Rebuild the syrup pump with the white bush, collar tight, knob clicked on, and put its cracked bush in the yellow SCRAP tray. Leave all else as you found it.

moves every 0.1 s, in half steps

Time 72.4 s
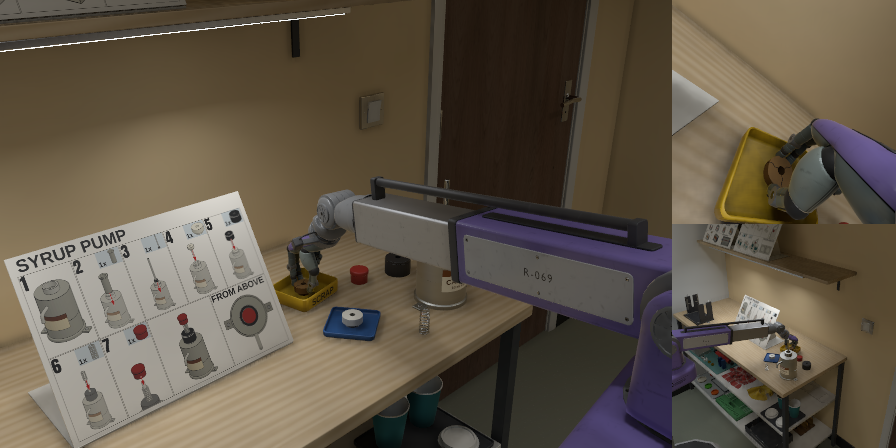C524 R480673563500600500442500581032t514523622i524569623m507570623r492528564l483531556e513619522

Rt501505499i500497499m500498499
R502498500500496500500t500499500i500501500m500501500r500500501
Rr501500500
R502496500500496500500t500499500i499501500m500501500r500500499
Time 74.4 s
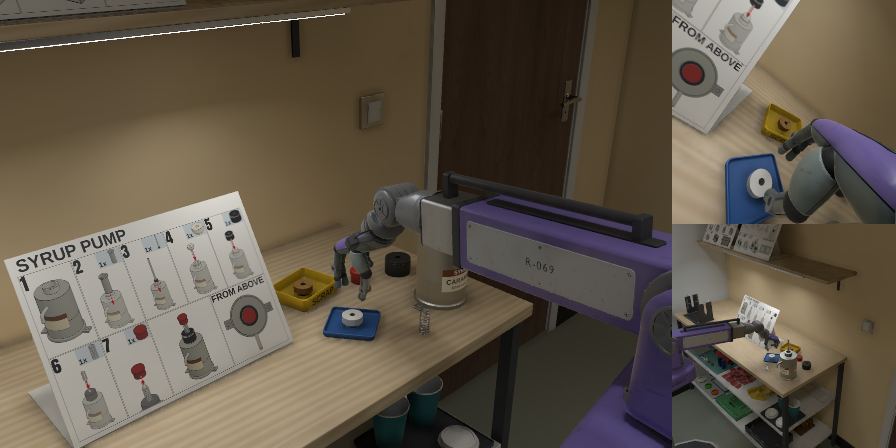C524 R504659531500600500442500582048t515516622i524579623m507579623r492531578l482532570e537605490

hold
hold
hold
R502520498
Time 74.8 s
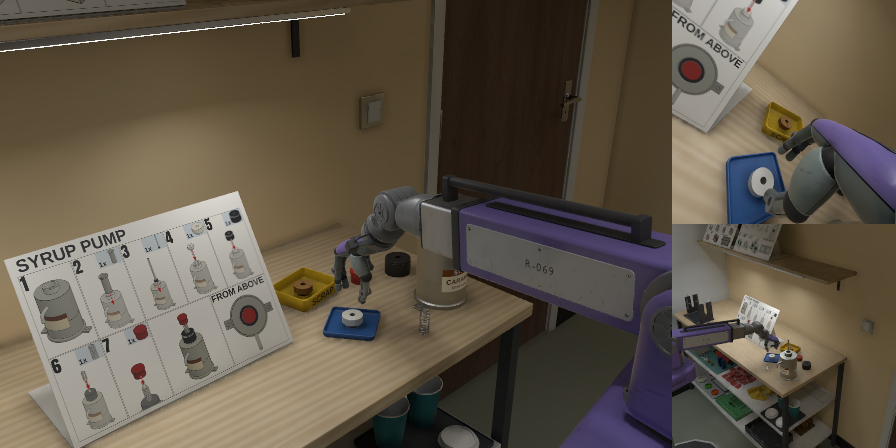C524 R504660531500600500443500582048t515516622i524579623m507579623r492531578l482532571e537607489

R504540498
R504554498
R502550500
R502542500
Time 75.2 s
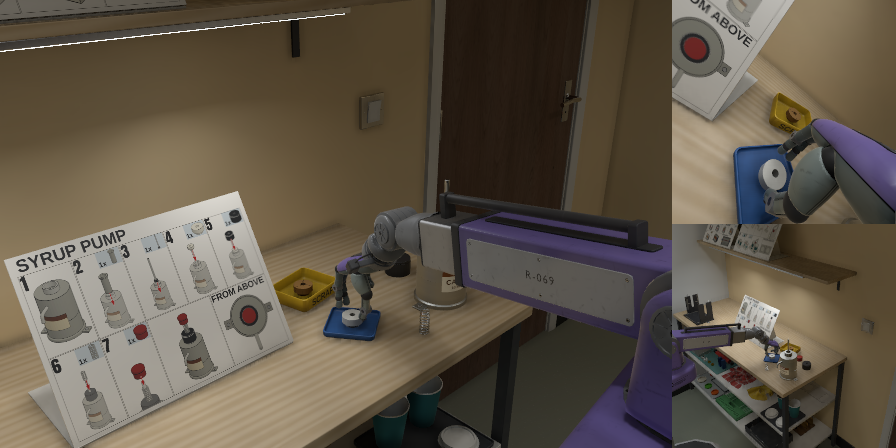C524 R505670531500600500443500582048t515516622i524579623m507579623r492531578l482532571e538614490

R502530500
R502514498
hold
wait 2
Rt500503500i500501500m500497500
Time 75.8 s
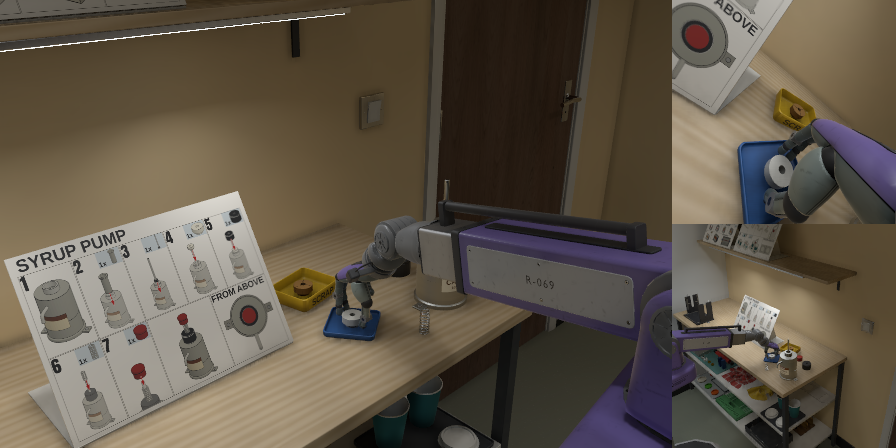C524 R505673531500600500443500582048t515516622i524579623m507579623r492531578l482532571e538618490

Rt500504500i500499500m500495500
Rt500504500
Ri500499500m500495500
Rm500495500
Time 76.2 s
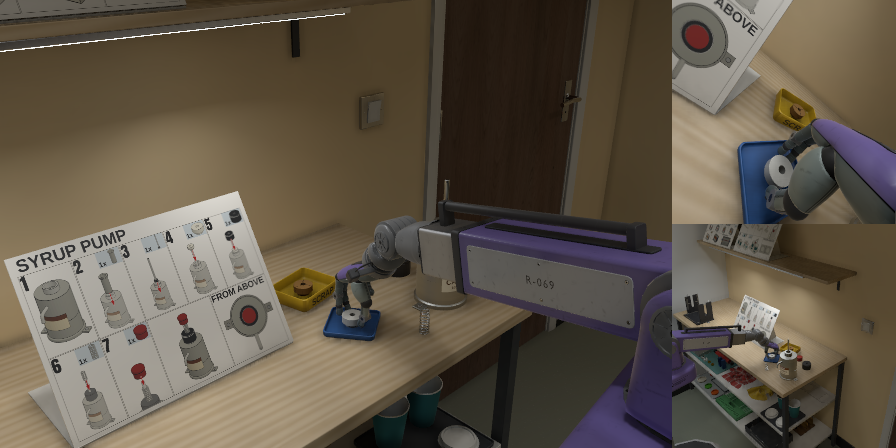C524 R505673531500600500443500582041t515520622i524579623m507573623r492531578l482532571e538618490

Rt500503500m500495500
Rt500504500m500495500
Rt500499500m500501500
hold
hold
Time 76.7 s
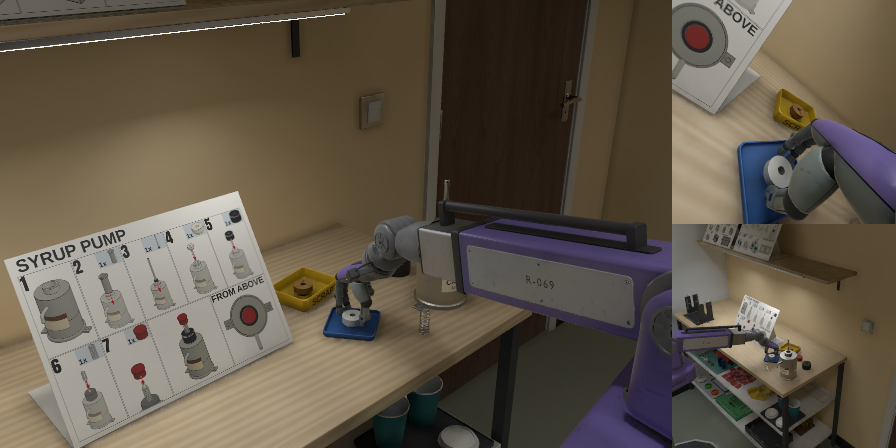C524 R505673531500600500443500582041t515519622i524579623m507572623r492531578l482532571e538618490

Rt500506499i500503500m500496499r500500499
Rt501513497i500499499m500493498r500499496l501500497
Rt500501500i500503500m500499500r500500499l501500500
Ri500499500l500500501
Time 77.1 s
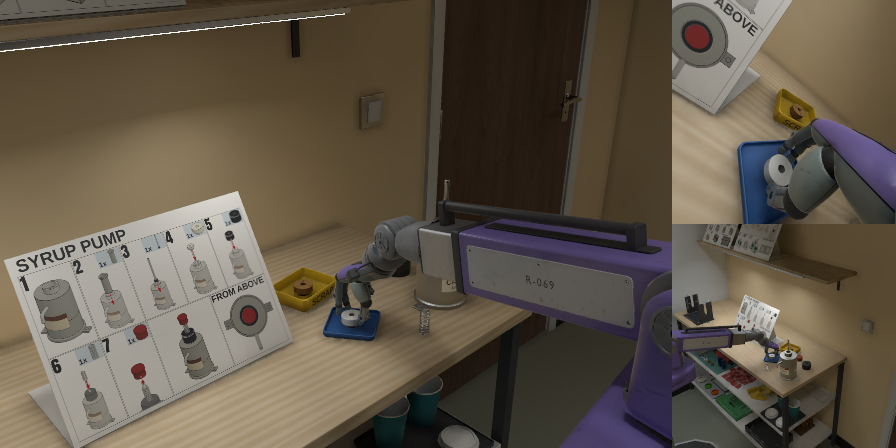C524 R505673531500600500443500582038t516522622i524579623m507571623r492531577l482532569e538618490

Ri500496500
Rt500499500i500498500
Ri500497500
Ri500496500
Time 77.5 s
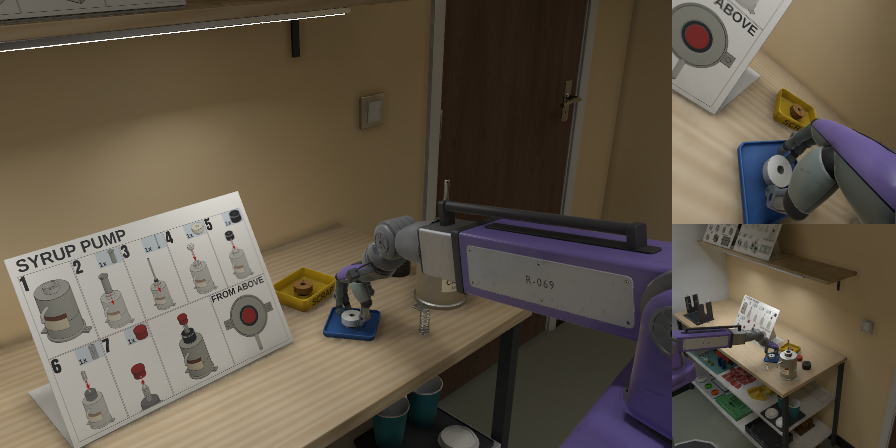C524 R505673531500600500443500582039t515520622i524577623m507571623r492531578l482532570e538618490

Ri500494500
Ri500493500
Ri500493500
Ri500493500
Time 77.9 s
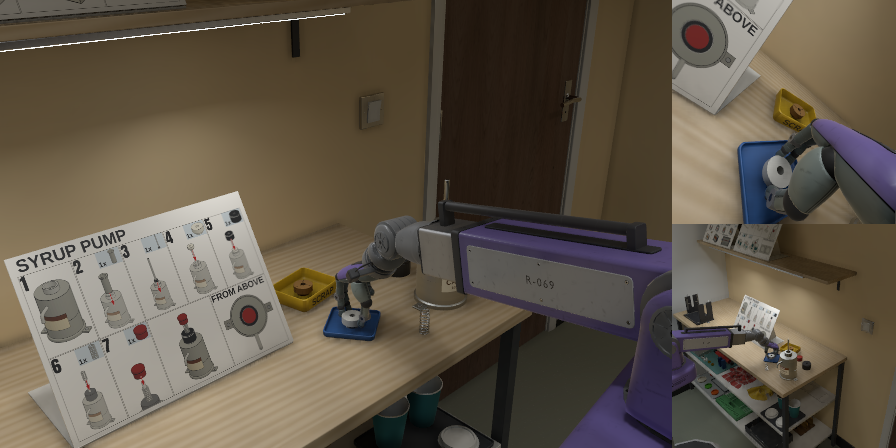C524 R505673531500600500443500582036t515519622i524570623m507571623r492531578l482532570e538618490

Rt500504499i500497499m500498499
Rt501513498i499495499m500495499r500499497l501500498
Rt502520495i499493498m499492497r500499496l502499496
Rt502519495i499490498m499492498r500499496
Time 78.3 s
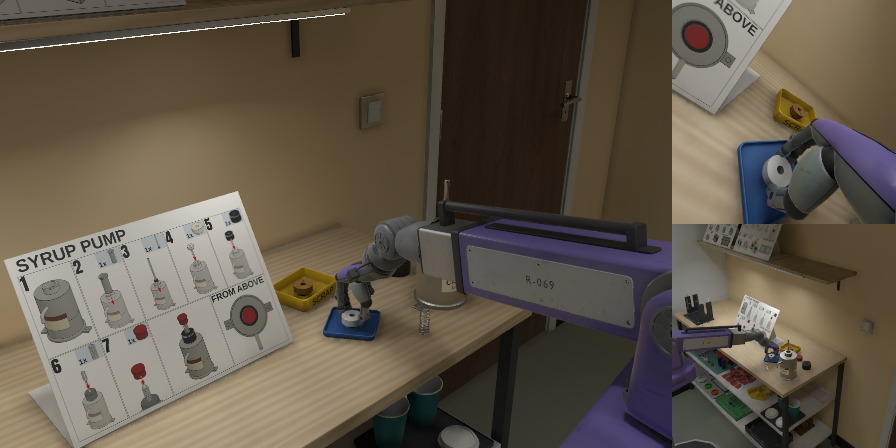C524 R505673531500600500443500582032t515522622i524570623m506569622r492531575l482531568e538618490

R502488500t501516496r500499496l502500496
R502470500t501512497i499491498m500494498r500499496l502500496
R502450500r500499496
R504434502500504500500r500499496l501499496
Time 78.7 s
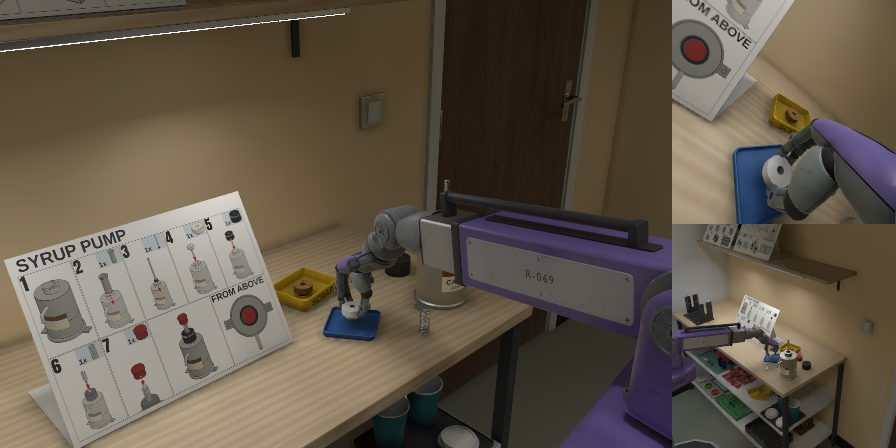C524 R505667531500600500443500582032t515521622i524569623m506568622r492529571l484531563e538614489

R512418506500508500500t501513497m500495499r500499496l500499496
R526398514500512500500
R546388526500512500500t501516497i498491499m500494499r500499496l500500498
R564386536500514500500t502517496i498490499m500493498r500499496l501501498
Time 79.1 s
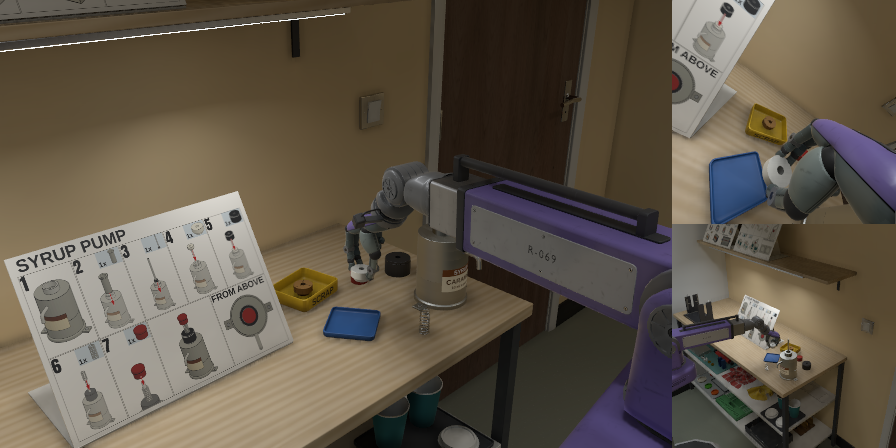C524 R511647535500600500450499586032t515522622i524569623m506568623r492528567l483530559e541598490

R576392542500514498500t502519495i498489498m500492497r500500496
R580392546500516498500l500501499
R580394546500514500500i499488497
R582394548500514500500r499501498
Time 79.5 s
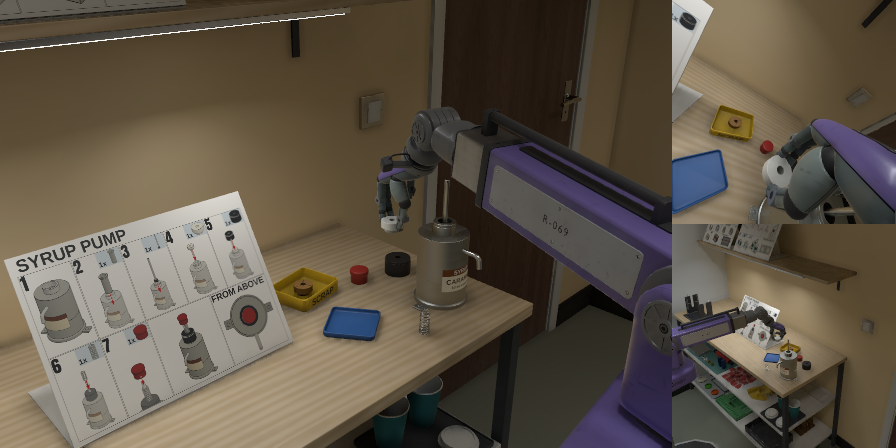C524 R526626543499600500458500591031t515522622i524569623m506568622r492528565l483531557e551581496

R586398549500512500500
R586400551500512498500
R586406549500514498500
R580418546500514498500
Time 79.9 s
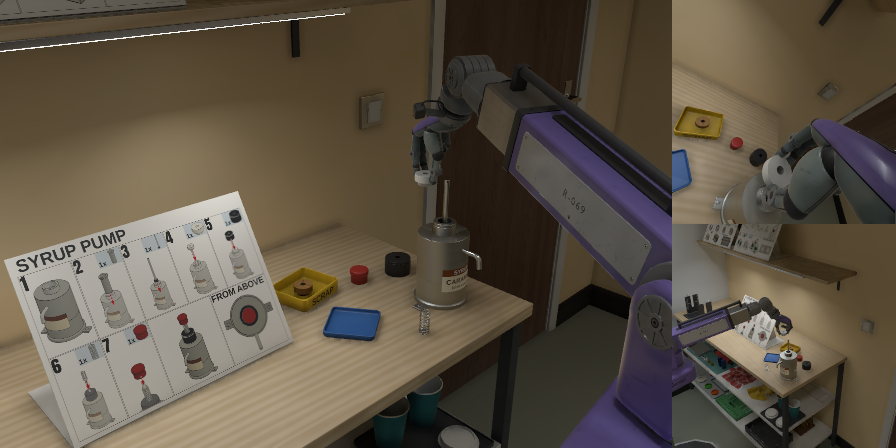C524 R543606553500600500467500594031t515522622i524569623m506568622r492529564l483531557e562565504

R570436538500512500500
R552456530500510500500
R532476518500508500500
R514490508t502517495i498490498r500500498l501500500
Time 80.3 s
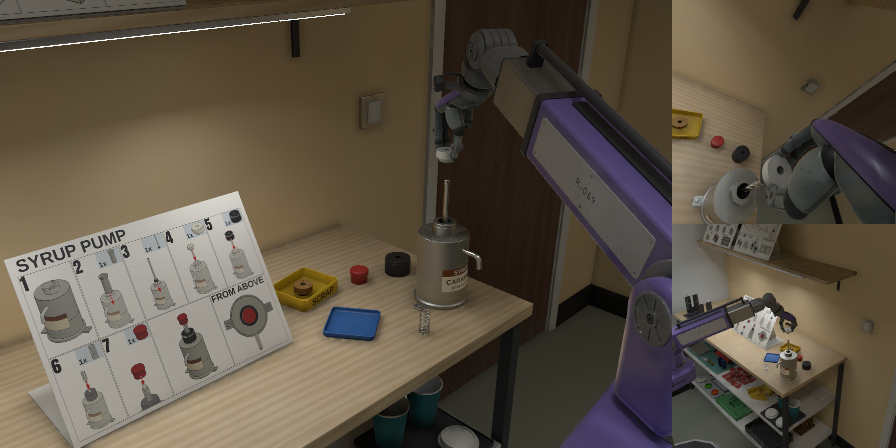C524 R552599558499600500473500596031t515522622i524569623m506568622r492529564l483531557e569556510

Rt501513497i498492499m500495499
hold
hold
Rm500494498
hold
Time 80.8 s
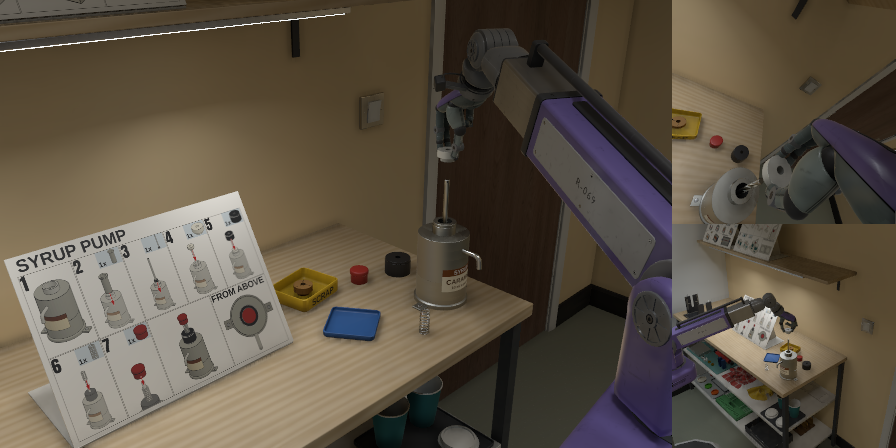C524 R552599559500600500473500596032t515522622i523569623m506568623r492529564l483531556e569556510

hold
R498500500
hold
hold
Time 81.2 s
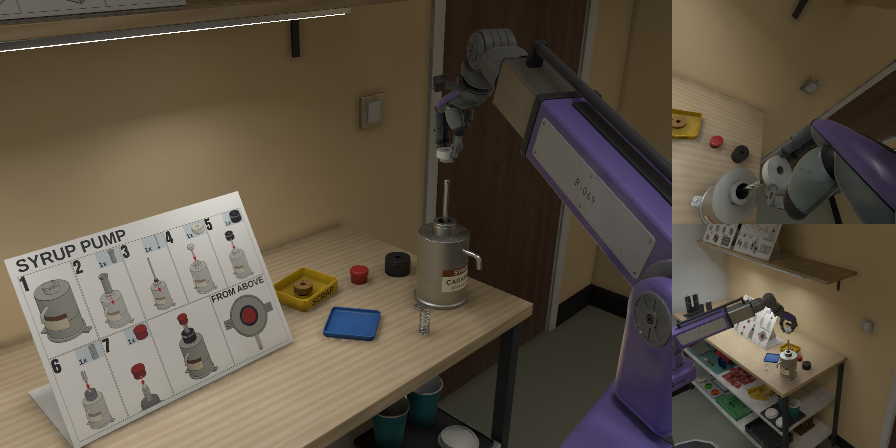C524 R552599559500600500473500596032t515521622i523569623m506568623r492529564l483531556e569556510

R502498498
hold
R502500498
R502514500
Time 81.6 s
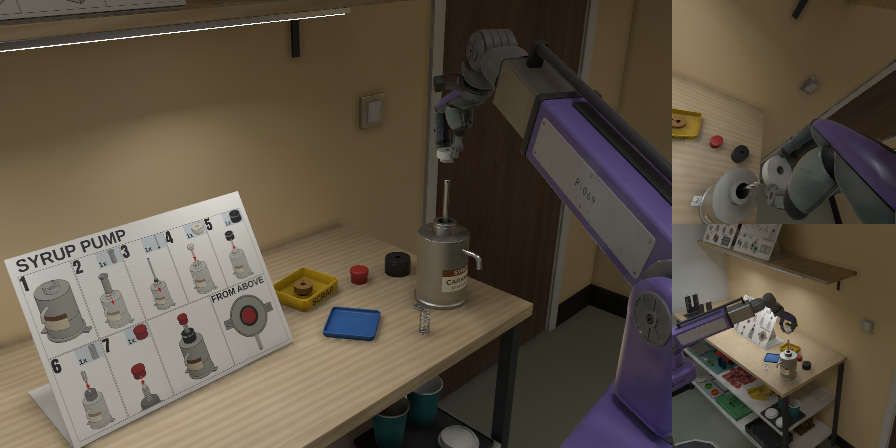C524 R552599559500600500473500596032t515521622i523569623m506568623r492529564l483531556e569556510

R504528502
R504534502
R504532500
R502528498
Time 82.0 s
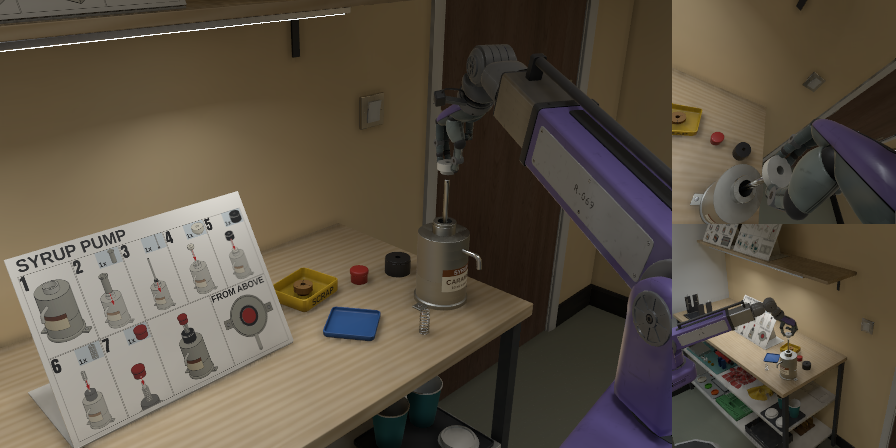C524 R553606559500600500473500596032t515521622i523569623m506568623r492529564l483531556e570562510

R502522498
R500516498
R500514500
hold
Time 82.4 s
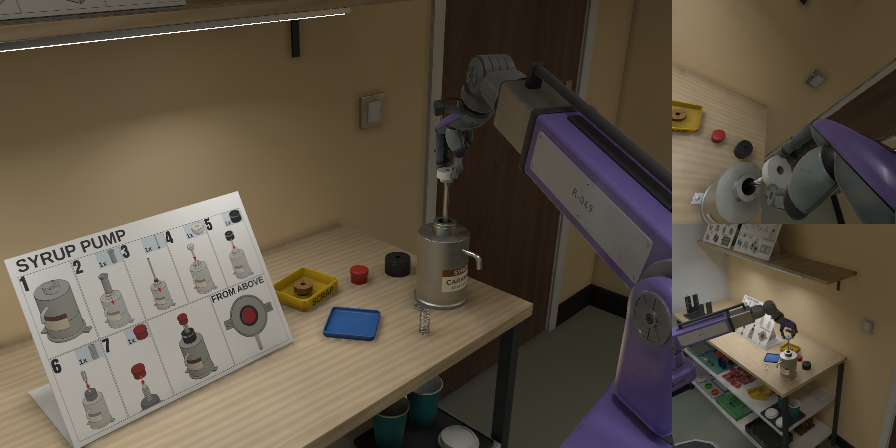C524 R553609559500600500473500596032t515521622i523569623m506568623r492529564l483531556e570565510

hold
R502498498
hold
hold
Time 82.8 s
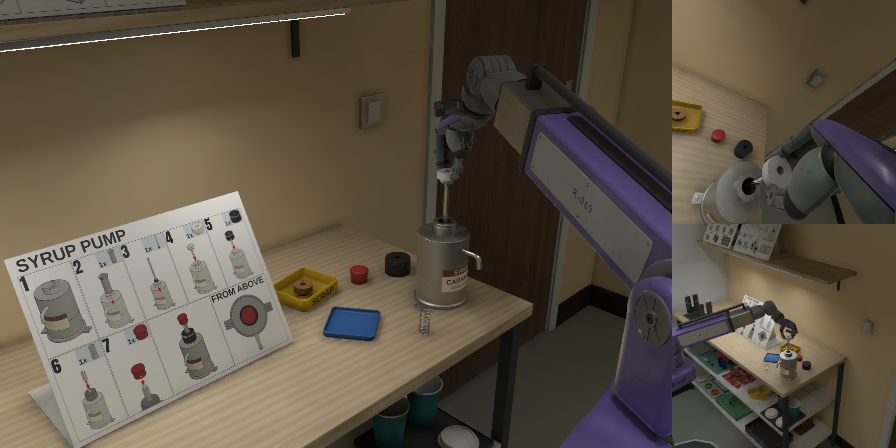C524 R553610559500600500473500596032t515521622i523569623m506568623r492529564l483531556e570566510

R500518500
R500538500
R500554498
R500558498
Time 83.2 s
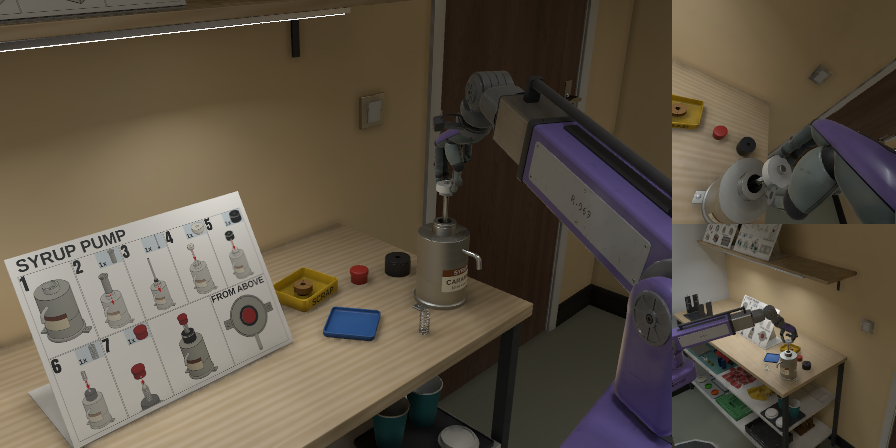C524 R553618559500600500473500596032t515521622i523569623m506568623r492529564l483531556e570571509

R500558498
R500554500
R502546498t500513497
R502536498t500514497i499491498
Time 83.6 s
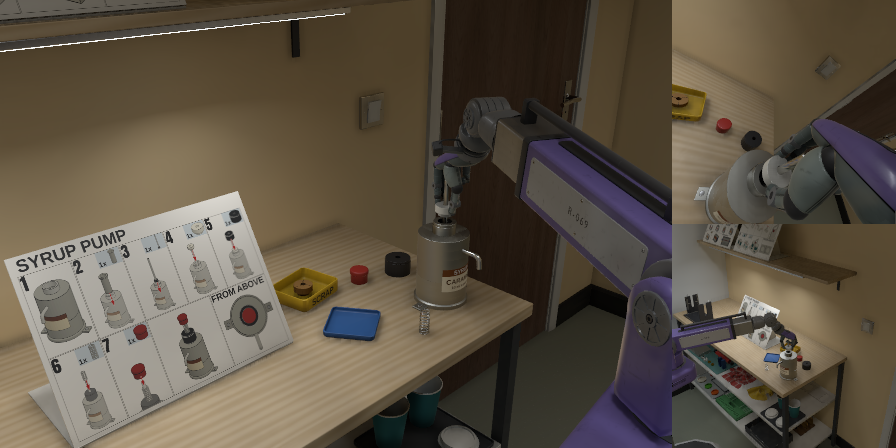C524 R553628559500600500473500596032t515521622i523569623m506568623r492529564l483531556e570580509

R502526498t500513497
R500518500
Ri499492499
Rt501514497m500494498
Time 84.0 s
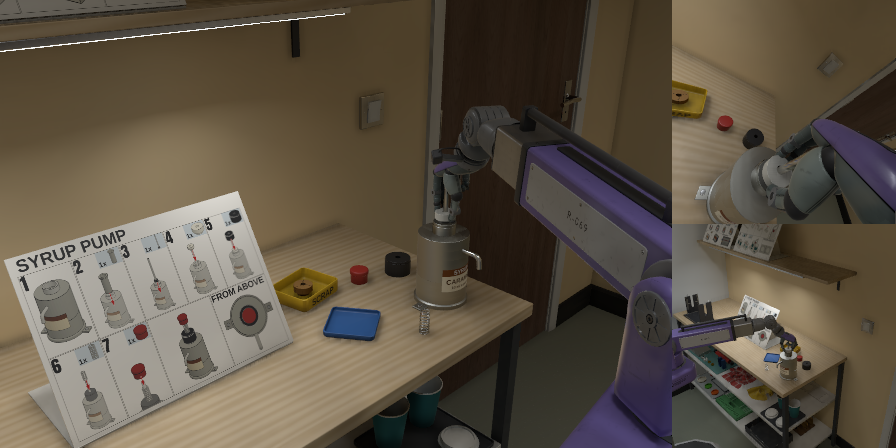C524 R552631559500600500473500596032t514521622i524569623m506568623r492529564l483531556e570583509

Rt501516496i499490498m500493497
Rt502518495m500492497
Rt502519495i499489497
hold
R500500500i498489498
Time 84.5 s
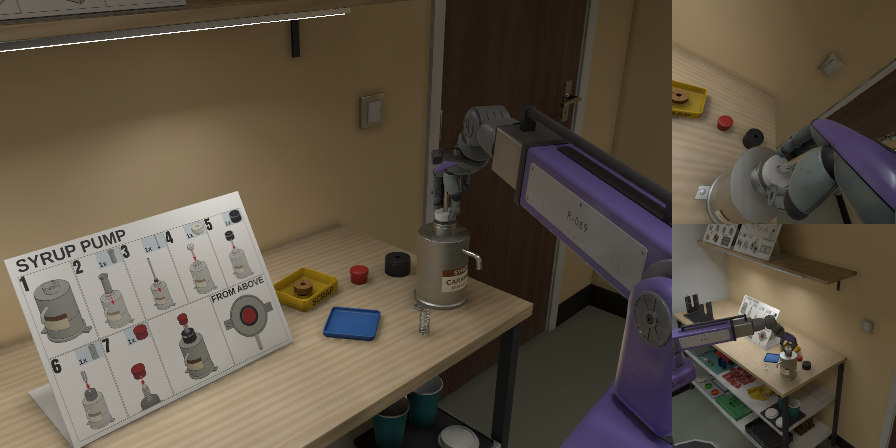C524 R553631559500600500473500596031t515522622i524569623m507567622r492529564l483531556e570583509

R498498500
R496498502
Rt502516496i498490498m499493498
R498500500t502513497i499492498m499495498
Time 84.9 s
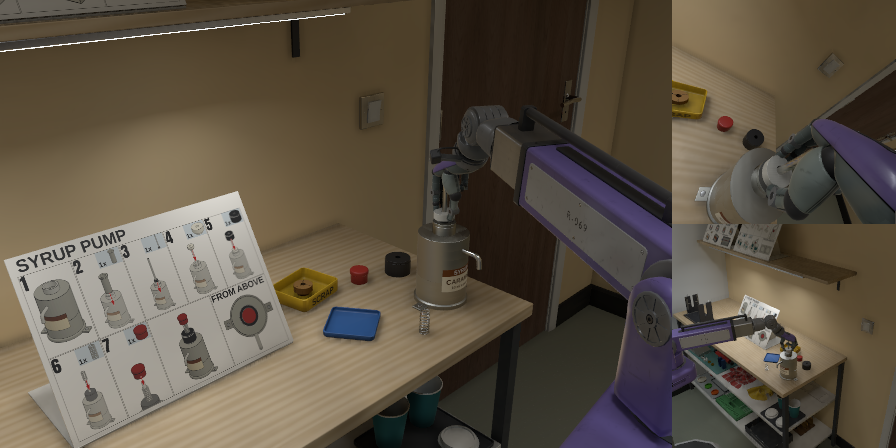C524 R552631559500600500473500596031t514522622i524569623m506568622r492529564l483531556e569583509

R500502498
R502502498
hold
hold
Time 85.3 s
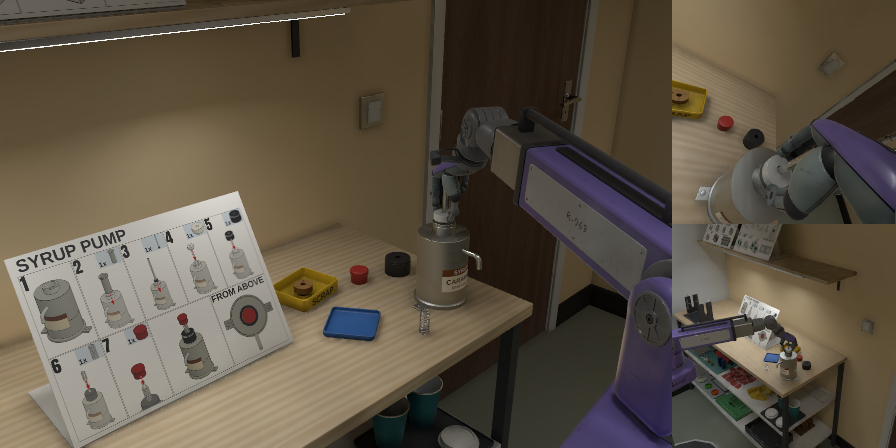C524 R552632559500600500473500596032t515521622i524569623m506568622r492529564l483531556e569584509

hold
R502500498t501507499i499496500m500497500r500500499
R502504498t499500500i499500500m500500501r499500500
Rt500499500i500501500m500501500r499500500
R500502500r500500499
